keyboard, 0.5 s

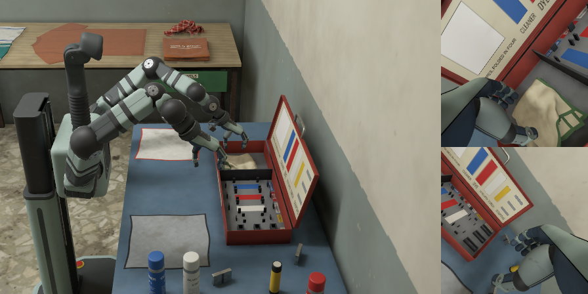R -14 822 1268, -1 100 1, 100 0 8, 53, tips 12 7 104, 18 72 106, 3 73 105, -11 73 102. L 84 1039 1728, 1 100 0, -100 0 -7, 53, tips 13 -6 105, 17 -72 105, 4 -72 105, -10 -73 102. Base. Camera 1132, 1 52 86, 100 -3 0

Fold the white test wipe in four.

R> x1 L> a5 r17 w6 x1
